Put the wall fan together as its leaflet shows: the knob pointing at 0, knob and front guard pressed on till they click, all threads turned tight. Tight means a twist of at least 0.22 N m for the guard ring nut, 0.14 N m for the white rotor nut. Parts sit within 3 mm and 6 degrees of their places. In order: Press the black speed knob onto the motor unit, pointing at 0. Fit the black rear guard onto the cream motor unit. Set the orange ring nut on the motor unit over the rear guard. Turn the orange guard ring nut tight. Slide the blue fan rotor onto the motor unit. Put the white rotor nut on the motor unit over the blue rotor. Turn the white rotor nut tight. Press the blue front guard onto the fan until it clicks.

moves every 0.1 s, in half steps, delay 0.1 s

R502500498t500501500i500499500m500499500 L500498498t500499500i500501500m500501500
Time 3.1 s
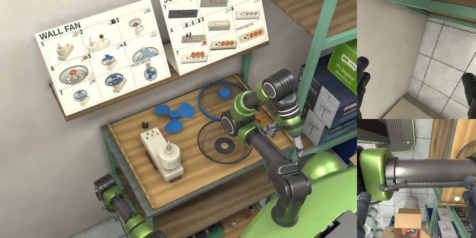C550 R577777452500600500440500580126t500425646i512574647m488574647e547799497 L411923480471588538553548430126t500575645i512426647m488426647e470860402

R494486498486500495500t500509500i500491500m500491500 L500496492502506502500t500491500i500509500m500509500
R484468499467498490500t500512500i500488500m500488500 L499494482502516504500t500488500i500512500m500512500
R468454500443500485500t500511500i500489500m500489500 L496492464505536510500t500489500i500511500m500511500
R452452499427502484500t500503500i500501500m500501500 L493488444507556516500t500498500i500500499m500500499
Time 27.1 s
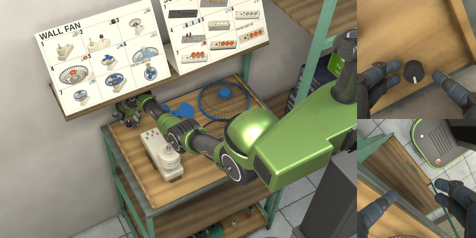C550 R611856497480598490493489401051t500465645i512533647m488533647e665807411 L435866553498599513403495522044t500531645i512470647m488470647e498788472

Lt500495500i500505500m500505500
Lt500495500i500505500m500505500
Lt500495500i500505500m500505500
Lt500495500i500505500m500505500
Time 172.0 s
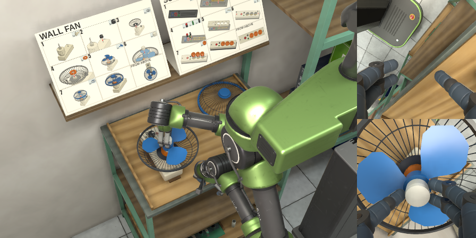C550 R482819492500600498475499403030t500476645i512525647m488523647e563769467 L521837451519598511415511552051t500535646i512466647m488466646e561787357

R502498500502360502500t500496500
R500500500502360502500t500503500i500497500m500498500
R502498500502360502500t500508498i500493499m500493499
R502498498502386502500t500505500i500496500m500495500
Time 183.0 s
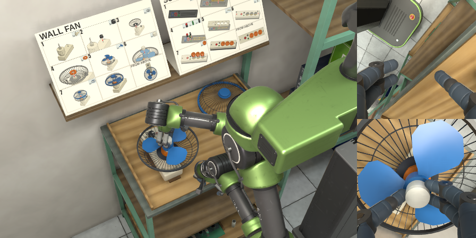C550 R482820492499600500452500412024t500479645i512519646m488521646e560765467 L521837451519598511415511552051t500535646i512466647m488466646e562787358

hold
hold
R502494502t500506498i500495499m500495499
R502492504500494500500t500499500i500499500m500499500
R500492504500456500500t500498500i500501500m500501500
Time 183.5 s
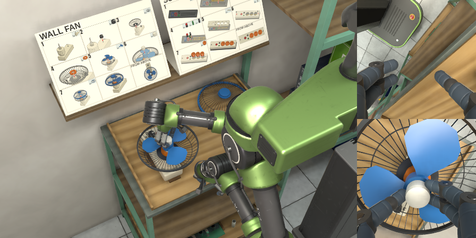C550 R482820492500600500446500416024t500479645i512520646m488521646e559763468 L521837451519598511415511552051t500535646i512466647m488466646e561787358

R500492504500410500500t500500499
R500496502502376500500t500499500i500501500m500501500
R504496500502372500500t500498500i500501499m500503500
R504498500504408500500
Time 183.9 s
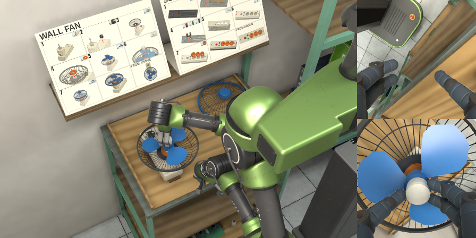C550 R481819493500600499484499401028t500477645i512523647m488522647e564771467 L521837451519598510415511552051t500535646i512466647m488466646e561787358

R504498500502452500500
hold
Rt500503501i500500499m500495500
Ri500501500
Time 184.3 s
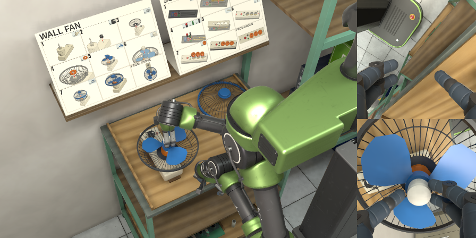C550 R482819493500600500525500403032t500475645i512524646m488525647e570777466 L522837451519598510415511552051t500535646i512466647m488466646e562787358

Rt500504501m500495500
Rt500505500m500500499
Rt500506499
R504498500t500508497i500495499m500492498
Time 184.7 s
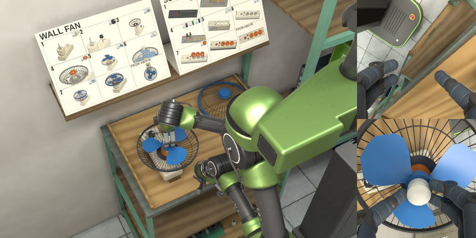C550 R481819493500600500525500403028t500479646i512526646m488523647e570777466 L521837451519598511415511552051t500535646i512466647m488466646e562787358

Rt500514494i500489497m500485496
Rt500514494i500488497m500484496
hold
R504496498500510500500
R504496498500518500500
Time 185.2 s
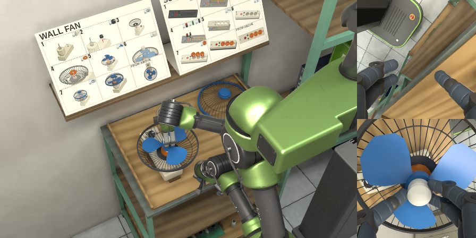C550 R481819493500600500525500403024t500481645i512523646m488522647e570777466 L521837451519598510415511552051t500535646i512466647m488466646e561787358

R504496498500526500500
R504496498502528502500
R504496498502530502500
R504496498502530500500
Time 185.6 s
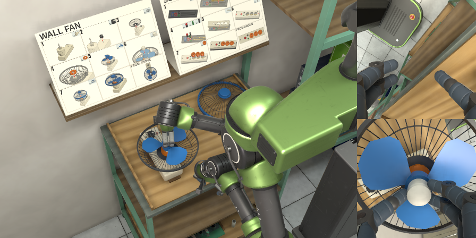C550 R482819493500600500512500401024t500481645i512523646m488521647e569776466 L521837451519598510415511552051t500535646i512466647m488466646e561787358

R504496498500530500500
R504496498500528500500
R504496500500528500500
R504496500500528500500
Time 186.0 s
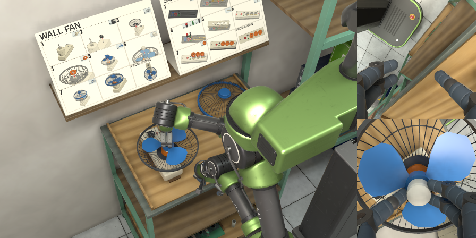C550 R482819493500600500494500400024t500481645i512523646m488521647e566773466 L521837451519598510415511552051t500535646i512466647m488466646e561787357

R504496498500530500500
R504496498500530500500
R504496498500530500500
R504496498500528500500
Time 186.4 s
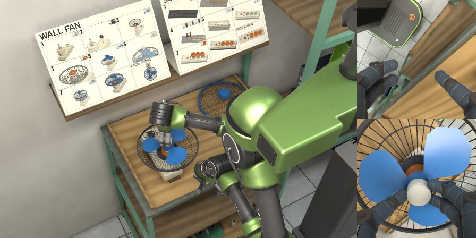C550 R482819493500600500477500403024t500481645i512523646m488521647e563770467 L521837451519598510415511552051t500535646i512466647m488466646e561787357

R504496498502528500500
R504496498502530500500
R504496498500530500500
R504496500500530500500
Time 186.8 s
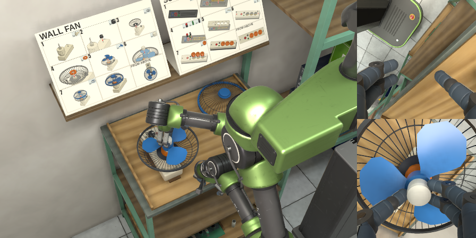C550 R482819493500600500461500408024t500481645i512523646m488521647e561766467 L521837451519598510415511552051t500535646i512466647m488466646e561787357

R504496500500528500500
R502496498500528500500
hold
R502496500500510500500
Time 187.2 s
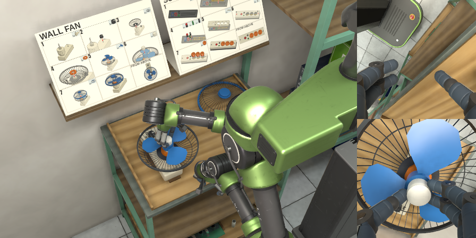C550 R482819493500600500445500416024t500481645i512523646m488521647e558762468 L521837451519598510415511552051t500535646i512466647m488466646e561787357

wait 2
Rt500517493i500489496m500485495
Rt500513495i500491498m500488497
R502496498t500505498i500497499m500496499
R502496496500494500500t500499500i500501500m500501500
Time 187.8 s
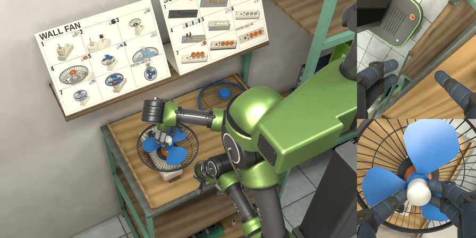C550 R482819493500600500442500419024t500481645i512523646m488521647e557761468 L521837451519598511415511552051t500535646i512466647m488466646e562787358

R500496496500462500500t500498500i500502500m500502500
R500498498500426500500t500497500i500503500m500503500
R502498498502398500500t500497500i500504500m500505500
R504498498502388500500t500493500i500505500m500505500
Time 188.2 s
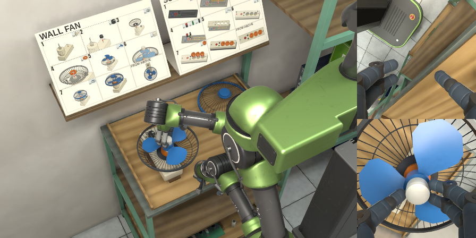C550 R481819493500600499465499406031t500477645i512525646m488524647e560765467 L521837451519598510415511552051t500535646i512466647m488466646e561787358

R504498498502386500500t500493500i500502501
R502500498502386500500t500495500
R502500500502386500500t500499500
R502500500500386500500t500504500i500496500m500497500
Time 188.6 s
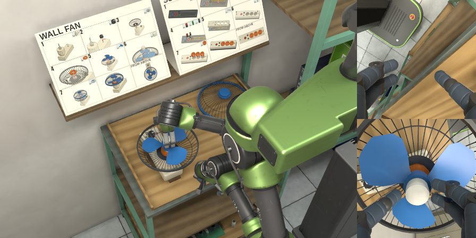C550 R481819492500600500532500405041t500470646i512528647m488528647e570777466 L521837451519598511415511552051t500535646i512466647m488466646e561787358

R502498500500384500500t500504499i500497499m500496499
R502498498500392502500t500503500i500496500m500496500
R502498498502424502500t500505500i500495500m500495500
R504498500500468502500i500495500m500495500
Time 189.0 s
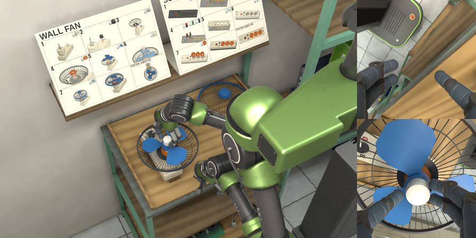C550 R481819492501600500579499439034t500474645i512525647m488525646e577784468 L521837451519598510415511552051t500535646i512466647m488466646e562787358

R504498500500534500500t500505500i500495500m500495500
R504498500498588500500t500505500i500499500m500499500
R504498500500624500500t500502499i500498499m500497499
R502498500500638502500t500507497i500495498m500494498
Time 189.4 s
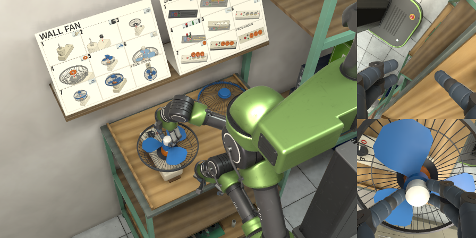C550 R481819492500600499570499429027t500477646i512522647m488522647e577783468 L521837451519598510415511552051t500535646i512466647m488466646e562787358

R504498500502642500500t500512496i500490497m500490497
R504496500502640500500t500510497i500493498m500493498
R504494500502640500500t500510497i500493498m500491497
R504494500502632500500t500508498i500495499m500493498
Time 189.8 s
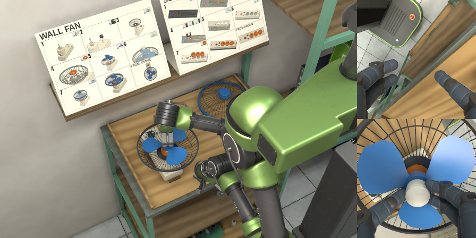C550 R482819492500600499495499400025t500479645i512520646m488521647e568775466 L521837451519598510415511552051t500535646i512466647m488466646e561787358

R504494500502596500500t500502499i500499499m500497499
R502494502502544500500t500498500i500502500m500499500
R500496504500472500500t500496500i500504500m500499499
R498496504498414500500t500495500i500505500m500501499
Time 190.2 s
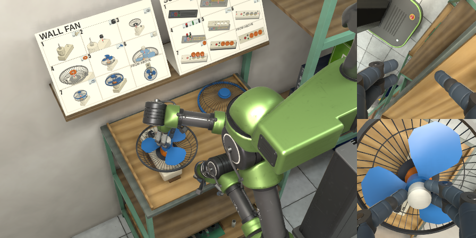C550 R482819492500600501448501415026t500479645i512520646m488525647e559763467 L521837451519598511415511552051t500535646i512466647m488466646e562787358

R500498502498376500500t500496500i500504500m500503500
R502498500500362500500t500495500i500506500m500505500
R504498498502360500500
R504498498502360500500t500499501i500501501m500499500
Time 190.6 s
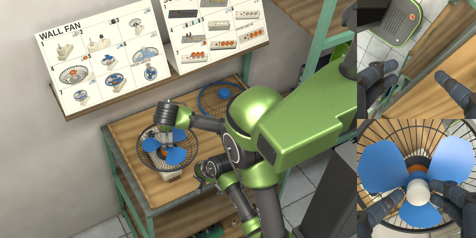C550 R481819492500600499515499401037t500473645i512526646m488527647e567774466 L521837451519598510415511552051t500535646i512466647m488466646e561787358

R502500498502360500500t500505500i500496500m500495500
R502500500502368502500t500502500i500497500m500497500
R500498500502406502500t500505500i500495500m500495500
Rt500504500i500495500m500495500
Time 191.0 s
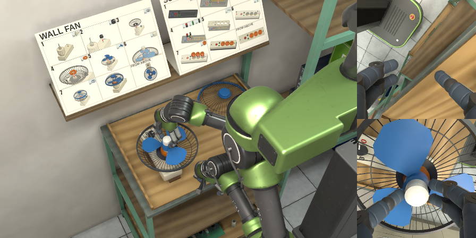C550 R481819492501600500582500443033t500474645i512525646m488524646e577783468 L521837451519598511415511552051t500535646i512466647m488466646e562787358

hold
Rt500505500i500495500m500499500
Rt500503499i500498499m500497499
Rt500508497i500494498m500493498
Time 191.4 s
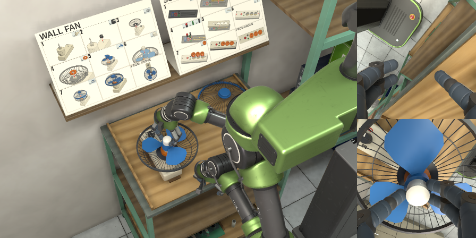C550 R481819492500600501589500454027t500477646i512522647m488522647e579784469 L521837451519598511415511552051t500535646i512466647m488466646e562787358

Rt500513495i500490496m500489496
R504498500500508500500t500513495m500489496
R506498500500546500500i500490497m500489497
R506498500500590500500t500513496
R506498500500624502500
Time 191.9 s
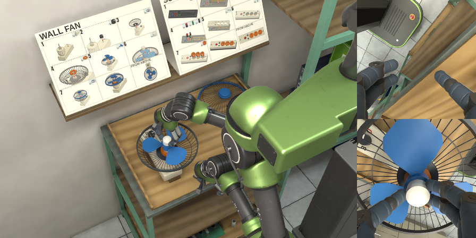C550 R481819492500600500585500447025t500479645i512521646m488521646e578784469 L521837451519598510415511552051t500535646i512466647m488466646e562787358

R504496498500632502500i500493498
R502494498502610502500i500496499m500487496
R502496498502582500500
R502498500502558500500i500499500m500483495
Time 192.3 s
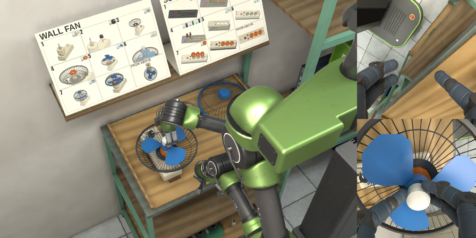C550 R482819493500600499538499407022t500480645i512515645m488523647e571778466 L521837451519598510415511552051t500535646i512466647m488466646e562787358

R502498502502550500500t500508497i500497499m500483495
R500498504502548500500
R500498506500548500500t500506498m500484495
R500498506500548500500m500481494
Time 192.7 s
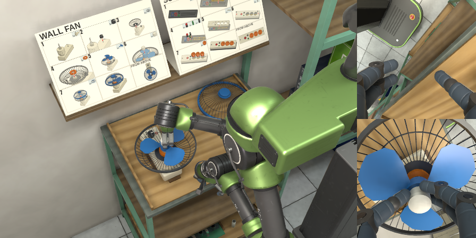C550 R482819492500600500499500400018t500483644i512512644m488526647e567774466 L522837451519598511415511552051t500535646i512466647m488466646e562787358

R500496504500548500500t500508497i500497499m500479493
R500496504502548500500m500478493
R500496506502548502500t500507498i500499500m500479494
R502500502500490500500m500481495
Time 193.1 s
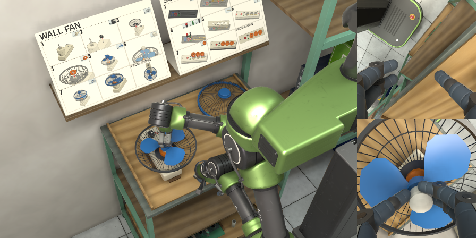C550 R482819492501600500472500404017t500484644i512510643m488526647e563769466 L522837451519598511415511552051t500535646i512466647m488466646e562787358

Rm500480494
Rm500478494
Rm500478493
Rm500480494
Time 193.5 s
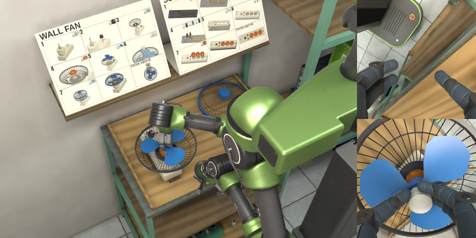C550 R483819491501600500475500403016t500484644i512510644m488525647e563770466 L522837451519598511415511552051t500535646i512466647m488466646e562787358

R502500500500500500500m500481494
hold
Rm500478493
Rt500506498m500480494
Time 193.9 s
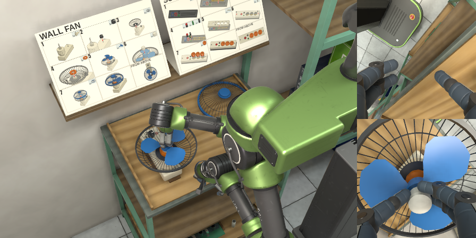C550 R483819491501600500475500403016t500484644i512510644m488525647e564770466 L521837451519598511415511552051t500535646i512466647m488466646e562787358

hold
Rt500503499m500490497
Rt500501500m500501500
Rt500499500i500502500m500502500
Rt500498500i500503500m500503500
Rt500496500i500505500m500503500
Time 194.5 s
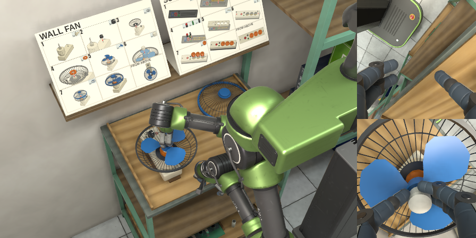C550 R483819492501600500475500403019t500483644i512510644m488526647e564770466 L521837451519598511415511552051t500535646i512466647m488466646e562787358

Rt500491500i500513501m500507499
R500498498t500486501i500522503m500510500
Ri500525503m500505500
Ri500515502m500500499
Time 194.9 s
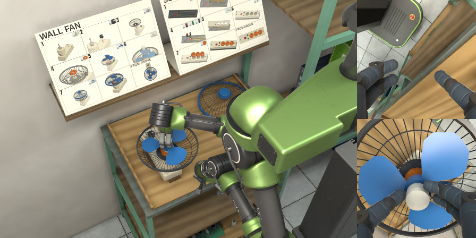C550 R483819492501600500475500403036t500474645i512521645m488533647e564770466 L521837451519598510415511552051t500535646i512466647m488466646e562787358

Ri500504500m500497499
Ri500497500
Rm500499500
hold
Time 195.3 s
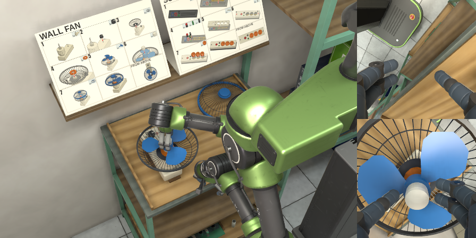C550 R483819492501600500475500403049t500467645i512535646m488533646e563770466 L521837451519598510415511552051t500535646i512466647m488466646e561787358

hold
R498496504t500503500i500496500m500496500
R494496508500494502500i500498500m500498500
R492496508500470502500t500510498i500493499m500493499
R496498504500444500500t500505500i500495500m500495500
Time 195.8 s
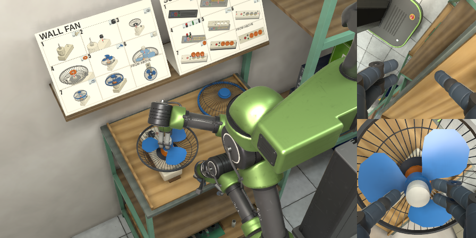C550 R482819492501600500476500403044t500469645i512530646m488530646e563769466 L521837451519598510415511552051t500535646i512466647m488466646e561787358

R500498500500424500500
R504498498500422500500t500503500i500497500m500497500
R504498498500444502500t500511497i500492498m500492498
R502498500502470502500t500502500i500498500m500498500
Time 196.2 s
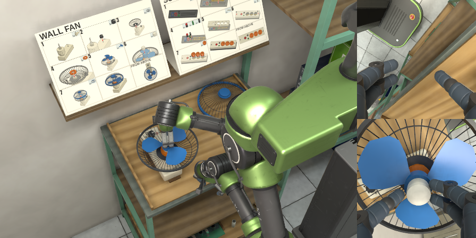C550 R481819493501600499519499402033t500475645i512525646m488525646e568775466 L521837451519598511415511552051t500535646i512466647m488466646e561787358

R502498500t500497501i500501501m500501501
Rt500500501i500499500m500500501
Rt500509497i500492498m500492498
Rt500518493i500485495m500486495
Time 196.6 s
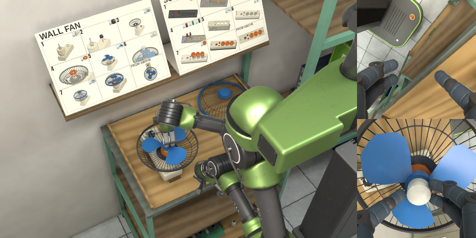C550 R481819493500600500527500404030t500477645i512525646m488524647e570777466 L521837451519598511415511552051t500535646i512466647m488466646e562787358

Rt500519492i500484495m500485495
R502498500500502500500t500518493i500483495m500485495
R504496500500510500500m500486496
R504496500500520500500
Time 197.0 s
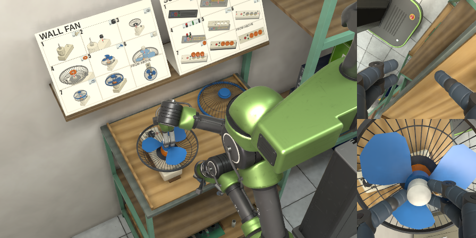C550 R481819493501600500526500403024t500481644i512523646m488521645e570777466 L521837451519598510415511552051t500535646i512466647m488466646e561787358

R504496500500526500500
R502496498500528500500
R504496498500530502500
R504496498500530502500
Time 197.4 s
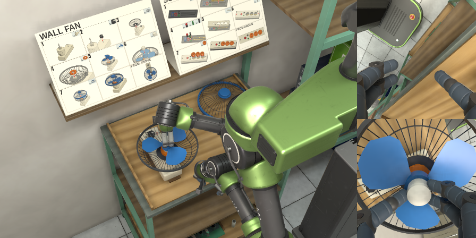C550 R481819493501600500512500401023t500481644i512522646m488521646e568775466 L521837451519598511415511552051t500535646i512466647m488466646e561787358

R504498498500494500500
hold
hold
hold
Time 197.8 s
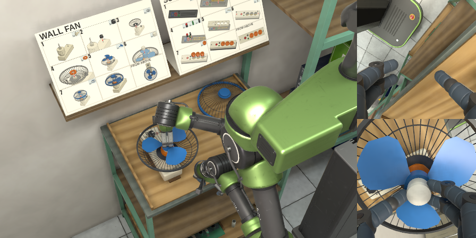C550 R481819493501600500511499401023t500481644i512522646m488520646e568775466 L521837451519598510415511552051t500535646i512466647m488466646e561787358

hold
Rt500511496i500489497m500492497
Rt500503499i500497499m500498499
Rt500499500i500501500m500501500
Rt500498500i500502500m500502500
Rt500497500i500503500m500503500
R504498500t500497500i500504500m500504500
Rt500497500i500503500
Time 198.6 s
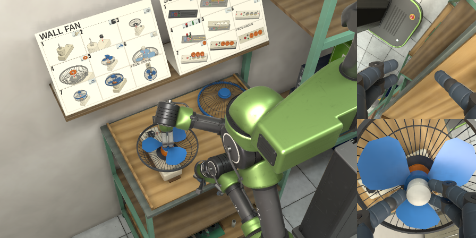C550 R481819493501600500512499401029t500478644i512525646m488523646e568775466 L521837451519598510415511552051t500535646i512466647m488466646e561787358

Ri500501500
R502496500t500497501i500501500m500502500
R502488498t500497501
R504478500t500497501
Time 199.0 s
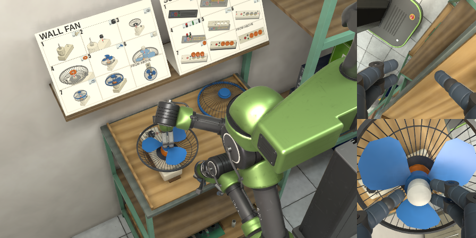C550 R481819493501600500513499401035t500474644i512527646m488526646e568775466 L521837451519598510415511552051t500535646i512466647m488466646e562787358

R506462502m500501501
R511454511498502502500
R522454527494506504500t500499500
R537466548492508504500t500493500i500506500m500506500
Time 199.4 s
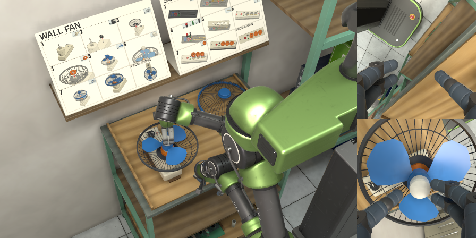C550 R482813494500600499512499401038t500472645i512528646m488528647e568774467 L521837451519598511415511552051t500535646i512466647m488466646e562787358

R552484569490510505500t500488500i500511500m500511499
R563500584488510507500
R575516594487512511500i500507500m500507500
R582530603489512513500
